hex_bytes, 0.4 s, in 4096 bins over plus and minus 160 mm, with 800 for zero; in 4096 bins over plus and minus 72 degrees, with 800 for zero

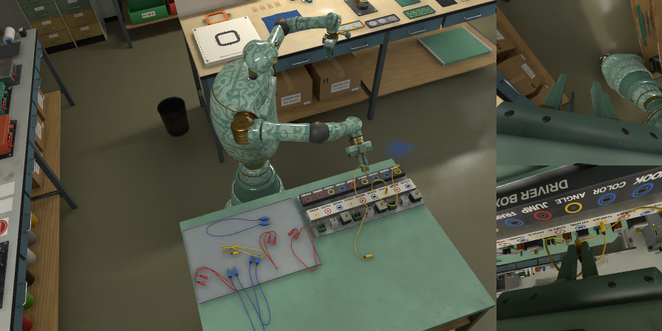R 408 1518 1201, 22 62 -75, 96 0 29, 9. L 326 1375 1897, 0 100 0, -43 0 -90, 41. Base. Camera 1640, -7 77 64, 100 9 0

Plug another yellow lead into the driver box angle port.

8FA8288FE800800800FFF800800800800800800A17800800800
